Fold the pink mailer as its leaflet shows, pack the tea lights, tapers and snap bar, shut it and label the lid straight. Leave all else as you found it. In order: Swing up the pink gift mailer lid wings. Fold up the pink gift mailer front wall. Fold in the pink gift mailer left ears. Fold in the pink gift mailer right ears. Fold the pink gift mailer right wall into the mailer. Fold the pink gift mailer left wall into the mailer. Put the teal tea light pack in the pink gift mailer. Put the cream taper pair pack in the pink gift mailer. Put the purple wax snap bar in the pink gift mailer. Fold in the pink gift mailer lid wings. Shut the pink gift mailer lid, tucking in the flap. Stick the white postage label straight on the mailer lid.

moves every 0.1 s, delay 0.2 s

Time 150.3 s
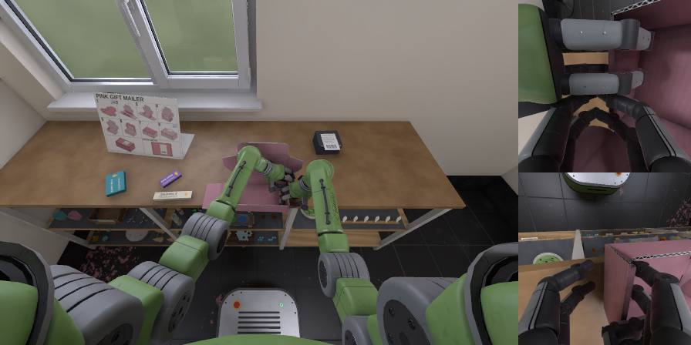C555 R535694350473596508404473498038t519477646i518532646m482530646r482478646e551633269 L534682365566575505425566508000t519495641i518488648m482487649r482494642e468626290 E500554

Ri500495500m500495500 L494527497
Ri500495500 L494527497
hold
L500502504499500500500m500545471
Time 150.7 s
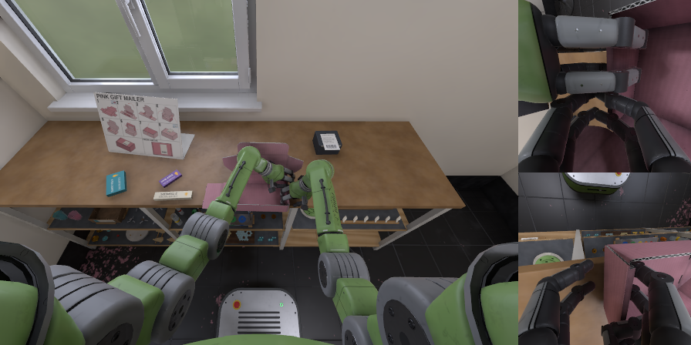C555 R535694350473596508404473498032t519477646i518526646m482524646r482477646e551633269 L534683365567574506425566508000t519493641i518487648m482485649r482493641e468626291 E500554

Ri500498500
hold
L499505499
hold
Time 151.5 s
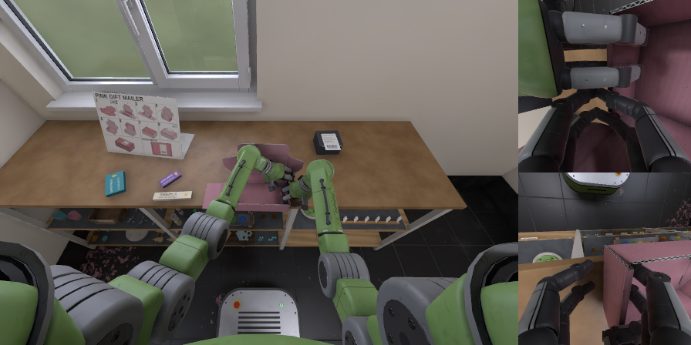C555 R535694349473596507404473499030t519477646i518523647m482523646r482477646e551633267 L534682365566575506425566508000t518495642i518488648m482488649r482496642e468625289 E500554

L461484490500499514500t500525504i500481500m500481499r500531505
L452495490501500516500t500522504r500524504
L450498491502501516500t500513501i500489501m500489501
R498500499500500498500 L449500492503505516500
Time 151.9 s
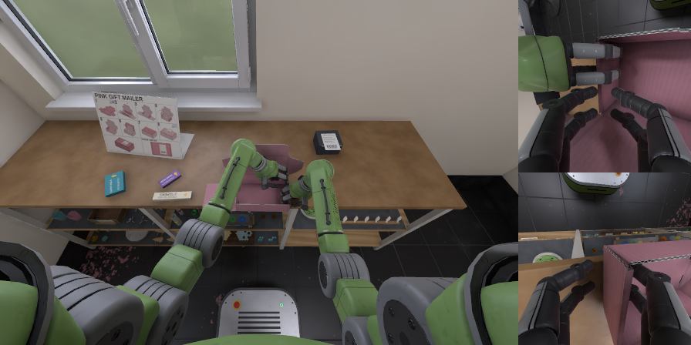C555 R535694348473596507404473499030t519477646i518523647m482523646r482477646e551633266 L521675360554584506416554506026t518520646i518478646m482478646r482522646e465625283 E500554

R496499500500501494500 L449501493504511515500t500502500
R495498500500501492500 L449501494505515515500
R495498500500501492500 L449501495506517514500
R495498500500501492500 L449501495506517514500
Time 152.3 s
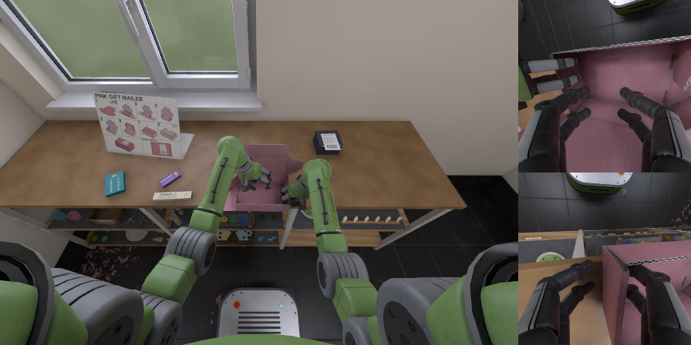C555 R534694349478597507403478499030t519477646i518523647m482523646r482477646e550633267 L500675358536593506408535518042t518529646i518471647m482471647r482529647e461626279 E500554

R495497500500502492500 L449501494506517514500
R496498499500501494500 L463501495504513511500
R498499499 L482500497
hold
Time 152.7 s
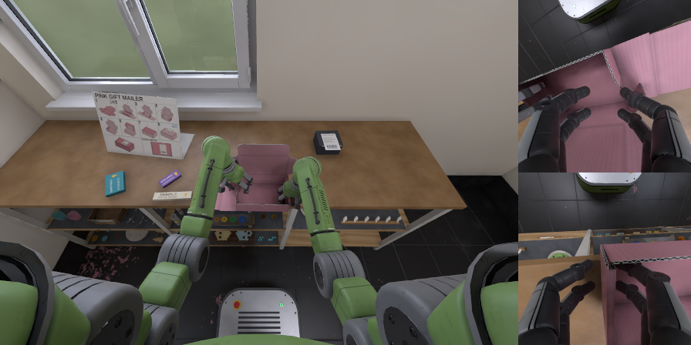C555 R533693349489599507401489501030t519477646i518523647m482523646r482477646e548632267 L480676356520598508410515542042t518529647i518471647m482471647r482529647e457627276 E500554

hold
L501500499
hold
hold
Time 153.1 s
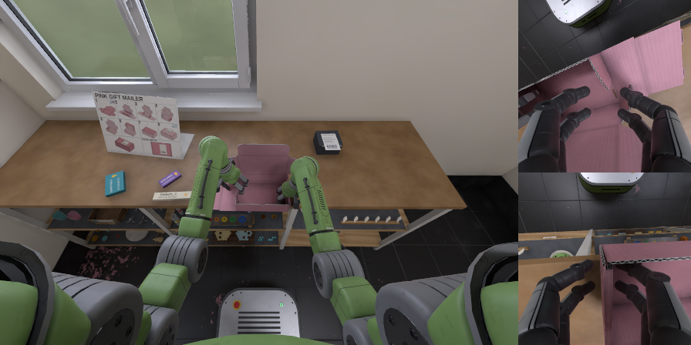C555 R533694349490599507401490501030t519477646i518523647m482523646r482477646e548632267 L477676356518598508411513544042t518529647i518471647m482471647r482529647e456627275 E500554

R499498498
hold
hold
L501500499
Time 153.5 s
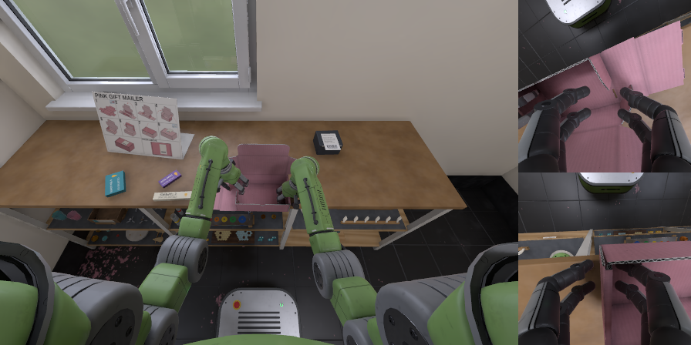C555 R533693349490599507401490501030t519477646i518523647m482523646r482477646e548632267 L477676356518598508411512544042t518529647i518471647m482471647r482529647e456627275 E500554

hold
Rt500503500i500496500m500496500r500504500
R501499500500500498500t500504500i500495500m500495500r500505500
R501499500500500496500t500504500i500495500m500495500r500505500
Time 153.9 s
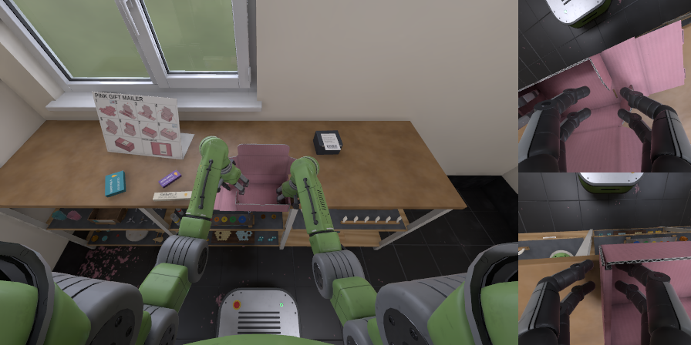C555 R532693349490599507401490501029t519477646i518523647m482523646r482477646e548632267 L478676356518598508411512544042t518529647i518471647m482471647r482529647e456627275 E500554

R501499500500500495500t500504500i500495500m500495500r500505500
R500500500500500496500t500504500i500495500m500495500r500505500
R500500500500500497500t500504500i500495500m500495500r500505500
Rt500504500i500495500m500495500r500505500 L500499499
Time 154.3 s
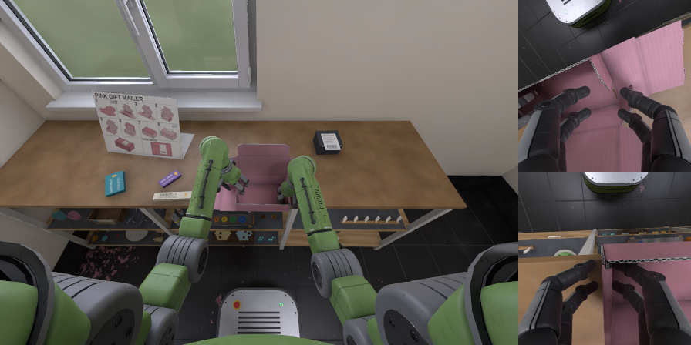C555 R533693349495600507400495501018t519482646i518517647m482517647r482483647e547632268 L478676356518598508411512544042t518529647i518471647m482471647r482529647e456627275 E500554

R500499499t500504500i500495500m500495500r500505500
Rt500504500i500494500m500495500r500505500
Rt500504501i500499500m500500499r500501500
Rt500502499i500495498m500496498r500505498
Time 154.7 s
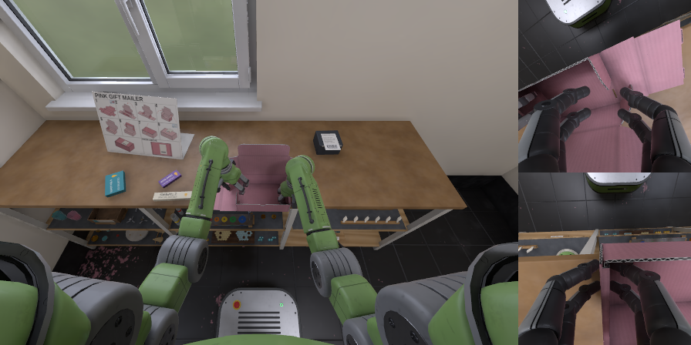C555 R533693349497600507400497501008t519487646i518512647m482512647r482488647e547632268 L478676356518598508411512544042t518529647i518471647m482471647r482529647e456627275 E500554

R501500498t500511494i500481490m500482491r500519490
R501500496t500519489i500469482m500469483r500531482
R501499496500499500500t500523486i500464477m500465478r500535477
R501499496t500522487i500465478r500535478
R502499496500499500500i500466478m500467479
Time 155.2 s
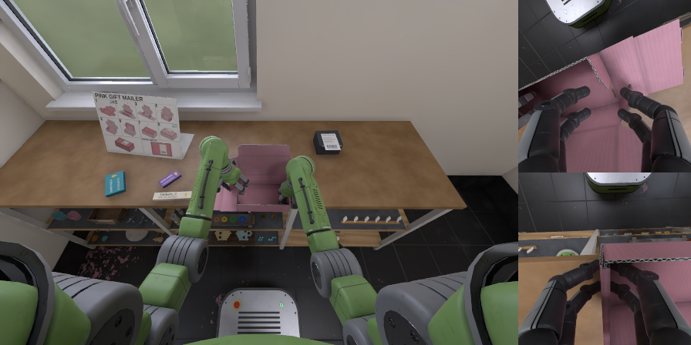C555 R533693348497600507400497501003t519490646i518510646m482510646r482490646e547632268 L478676355518598508411512544042t518529647i518471647m482471647r482529647e456627275 E500554

R501499496
hold
hold
R500500499t500520489i500468481m500469482r500532481
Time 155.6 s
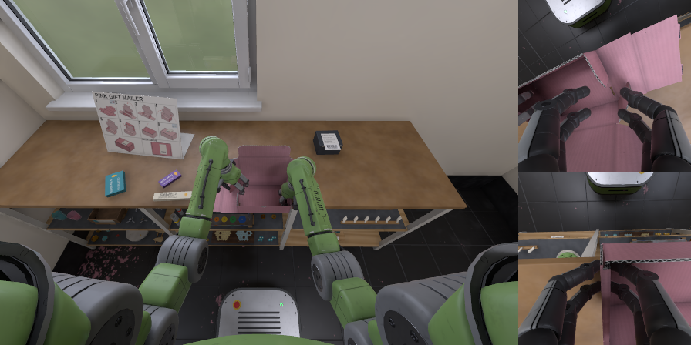C555 R534693347497600507400497500003t519491645i518509646m482509646r482490646e547632267 L478676356518598508411512544042t518529647i518471647m482471647r482529647e456627275 E500554

Rt500509496i500485493m500485493r500515493
Rt500499500i500500501m500500501r500500501
Ri500501500m500501500r500499500
Rt500499500i500501500m500501500r500499500
Rt500499499i500502499m500502499r500499499
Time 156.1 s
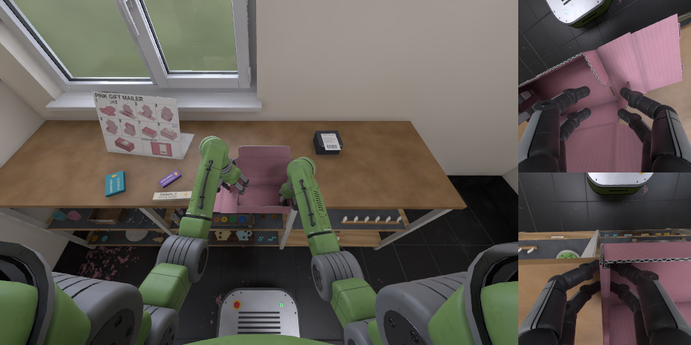C555 R534693347497600507400497500005t519489646i518510647m482510646r482489647e547632266 L478676356518598508411512544042t518529647i518471647m482471647r482529647e456627275 E500554

Rt500497499i500503499m500503499r500497499
R500499499t500490500i500512499m500512499r500489499
Rt500490501i500510500m500510500r500490500
Rm500507501
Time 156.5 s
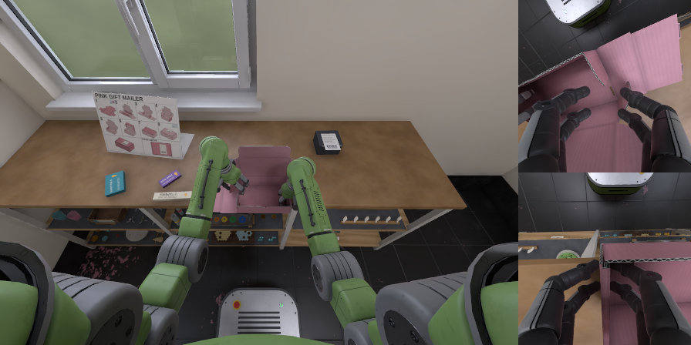C555 R534693347497600507400497500012t519486645i518514646m482514646r482486646e547632266 L478676356518598508411512544042t518529647i518471647m482471647r482529647e456627275 E500554

Rt500498501
hold
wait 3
R501487500501500504500
R502470500501500508500
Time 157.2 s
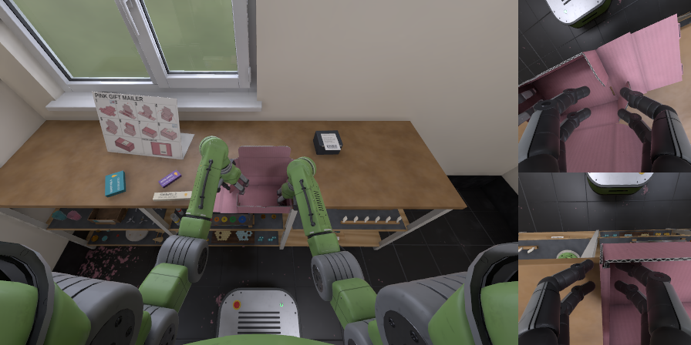C555 R534693347497600507400497500029t519477647i518523646m482523646r482477646e547632266 L478676356518598508411512544042t518529647i518471647m482471647r482529647e456627275 E500554

R500459502500500506500
R494460503499500501500
R482471509499500497500
R469486516498500497500
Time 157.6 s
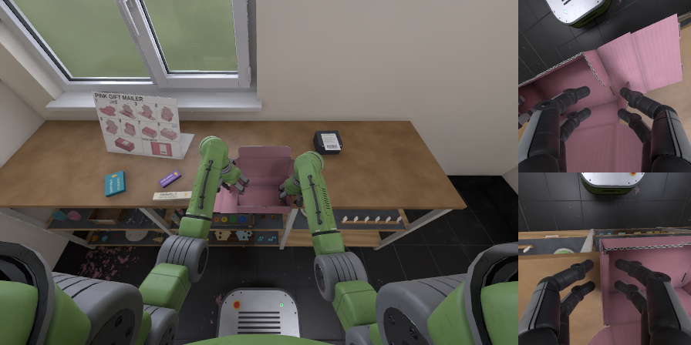C555 R534683348490599508401490500029t519477647i518523646m482523646r482477646e548630266 L478676356518598508411512544042t518529647i518471647m482471647r482529647e456627275 E500554

R463498520497500497500
R463505520
R473517514499500499500
R486530506
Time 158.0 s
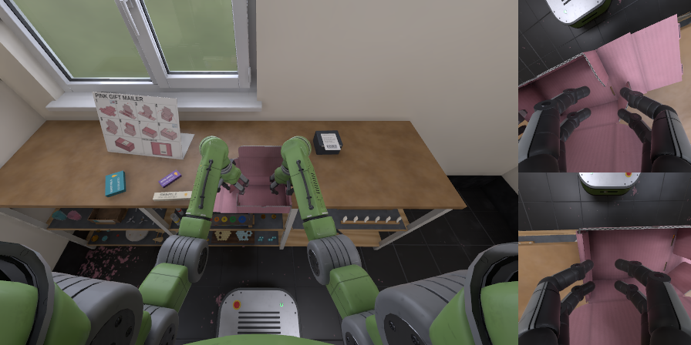C555 R523676354494600505400493500029t519477647i518523646m482523646r482477646e543624276 L478676356518598508411512544042t518529647i518471647m482471647r482529647e456627275 E500554

R496540500
R500543499
R501538499
R501529499
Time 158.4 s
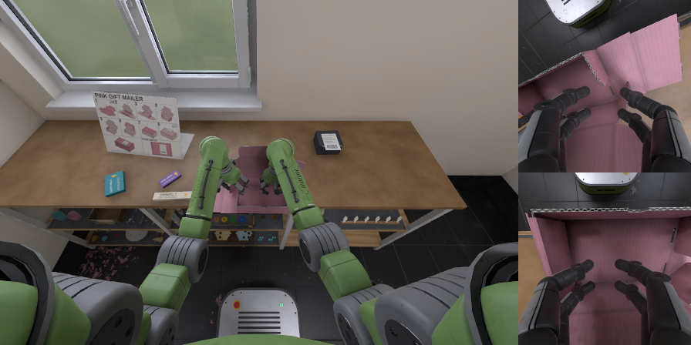C555 R516687357495600503400495500029t519477647i518523646m482523646r482477646e540625281 L478676355518598508411512544042t518529647i518471647m482471647r482529647e457627275 E500554

R501517498
R501509497
Rt499498501
Rt500497502
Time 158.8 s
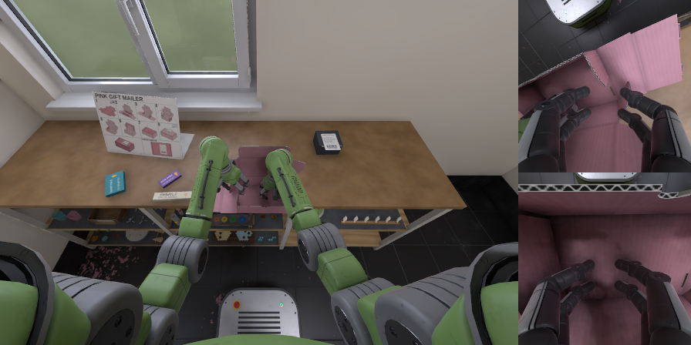C555 R516698358495600504400495500027t519479645i518523646m482523646r482477646e540628282 L478676356518598508411512544042t518529647i518471647m482471647r482529647e456627275 E500554

Rt500496502
L493500501503512498500
R500508497t499495503r500500501 L483501503508528496500
L477502504511539495500
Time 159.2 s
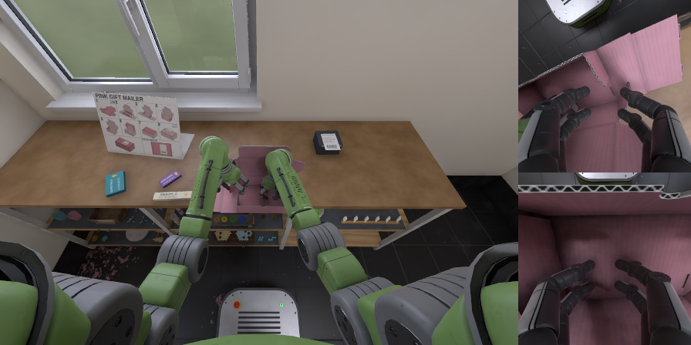C555 R516698359495600504400495500027t519479645i518523646m482523646r482477646e539628283 L478676356518598508411512544042t518529647i518471647m482471647r482529647e456627276 E500554

Rt499494503 L476502505511542494500
Rt499494503 L476501506511542494500
Rt499494503 L476502506511541494500
L480509506510537495500
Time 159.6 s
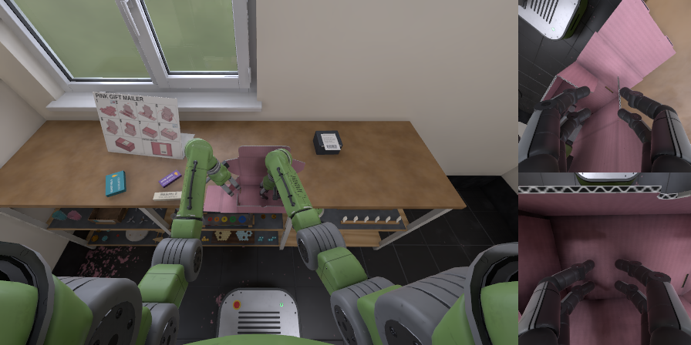C555 R516698359496600504400496500028t519479646i518523646m482523646r482477647e540627283 L470677358529595509443509582042t518529647i518471647m482471647r482529647e452630276 E500554

Rt499493503 L484519507509531496500
L491531507506519498500
L498539507503508500500
L510533502501501502500
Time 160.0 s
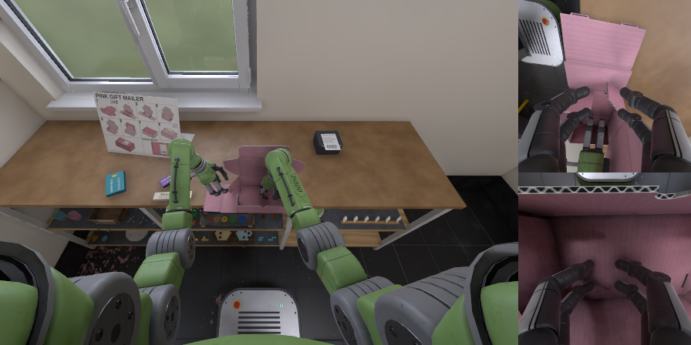C555 R516698359496600504400496500028t519478646i518523646m482523646r482477647e540627283 L462681360540591504493499600042t518529647i518471647m482471647r482529647e447630282 E500554

Rt499493502 L523519495501500503500
L531508489501499504500
L533503488
L534501491500500501500
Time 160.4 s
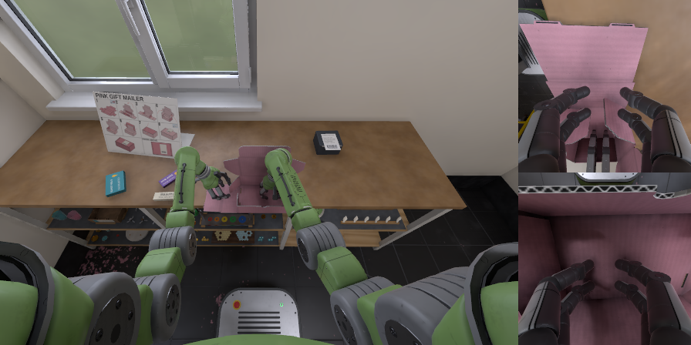C555 R516698359496600503400496500029t519478647i518523646m482523646r482477647e540627283 L465693361540592503500497600042t518529647i518471647m482471647r482529647e448633282 E500554

L534501496
Rt499493502 L534502501
Rt499493503 L534502505
Rt499493503 L525501504
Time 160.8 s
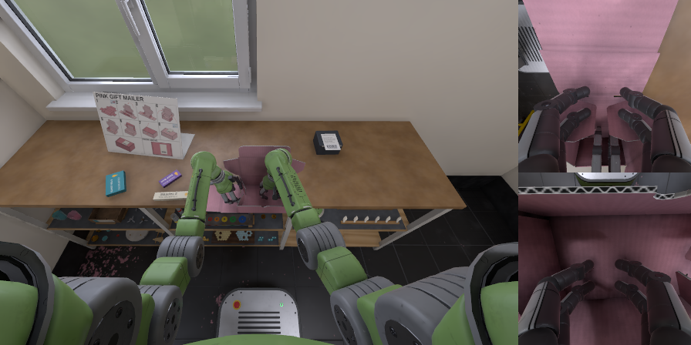C555 R516698359496600504400496500029t519478646i518523646m482523646r482477647e540627283 L478694357537593503500496600042t518529647i518471647m482471647r482529647e453634279 E500554

L513500502
hold
Rt498492503
Rt498491503
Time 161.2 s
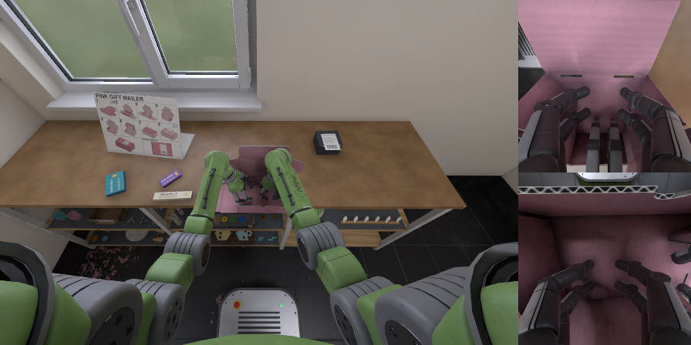C555 R516698359496600503400496500028t519478646i518523646m482523646r482477647e539627283 L488695359537593503500496600042t518529647i518471647m482471647r482528647e456634280 E500554

hold
L500500501m500499500
L500500502
Lr500502499
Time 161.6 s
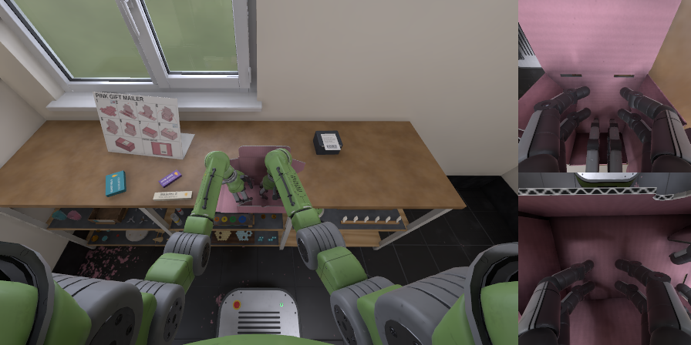C555 R516698359496600503400496500029t518478647i518523646m482523646r482477647e540627283 L488695359538593503500496600042t518529647i518471647m482471647r482528647e456634280 E500554

Rt499491502 L500500501
hold
hold
L497487497500500501500
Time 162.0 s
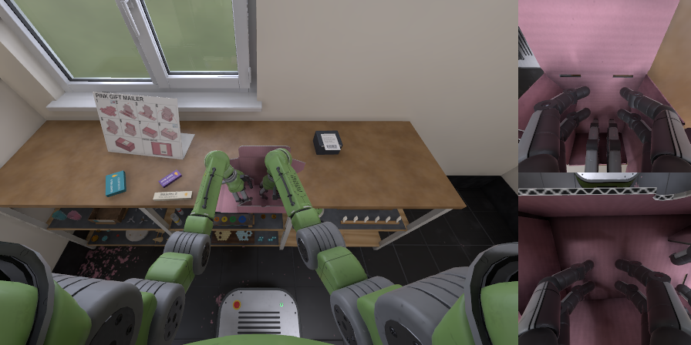C555 R516698359496600503400496500029t518478647i518523646m482523646r482477647e539627284 L488695359538593503500496600042t518529647i518471647m482471647r482528646e456634281 E500554

L494475492500500503500r500503501
Rt500491503 L491469490500500504500
Rr500500499 L491470490500500505500
L490470492500500506500
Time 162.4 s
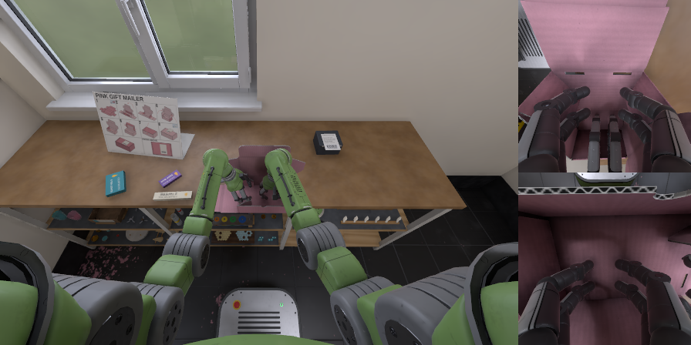C555 R516698359496600503400496500029t518477646i518523646m482523646r482477647e540627283 L486690358536593504500496600042t518529647i518471647m482471647r482529646e456633279 E500554

L489472492500498506500r500499500
Rt499492503 L488482494496488503500
L488493496493477499500
L488499497491471498500r500499500e496500496
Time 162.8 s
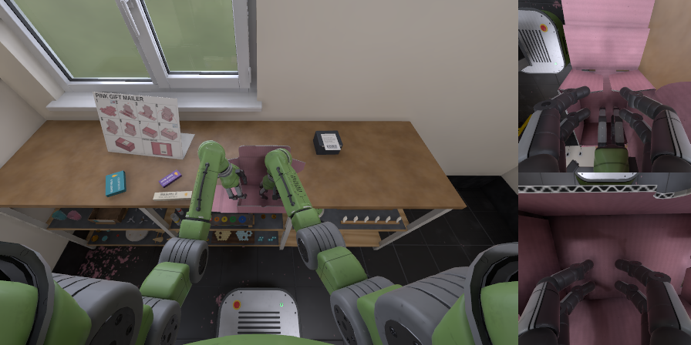C555 R516698359495600504400495500029t519477646i518523646m482523646r482477646e539627283 L482678354529596506499494600042t518529647i518471647m482471647r482531647e456632275 E500554

L488500497491470498500e496501497
L488500498491470498500
L488500498492469498500
L489500497492470498500
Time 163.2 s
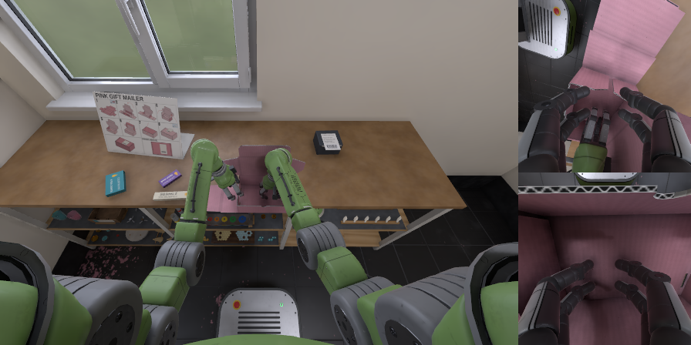C555 R516697359496600504400496500029t519477646i518523646m482523646r482477646e540627283 L477675353528596506463505593042t518529647i518471647m482471647r482530647e454631274 E500554

L488499497492470498500
L488499497491470498500
Rt499493503 L488500498491470498500
L488500498492470498500
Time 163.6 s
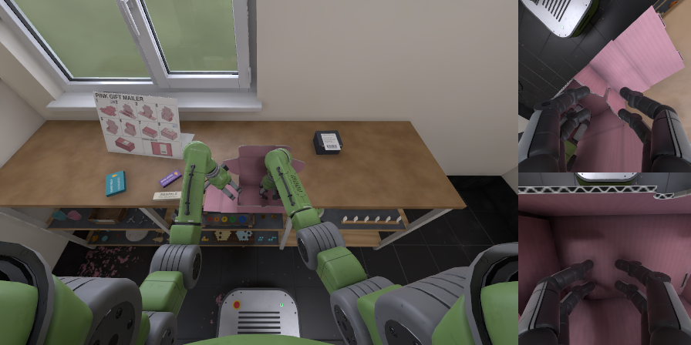C555 R516698359496600504400496500029t519477646i518523646m482523646r482477646e540627283 L471675352529596507427517567042t518529647i518471647m482471647r482529647e453630272 E500554

L486501496492470498500
Rr500500501 L479506493492472496500
Rt498492503 L472512490493477494500
L465520486495486492500
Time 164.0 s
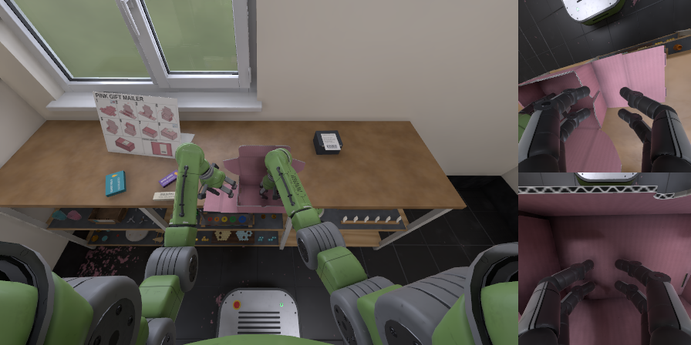C555 R516698359496600503400496500029t519478646i518523646m482523646r482477646e539627283 L466676351528596508407525527042t518529647i518471647m482471647r482529647e451628270 E500554

L460525484498495491500
L457529482499500490500
L459531483500502490500
Rt499493502 L471539487500502491500
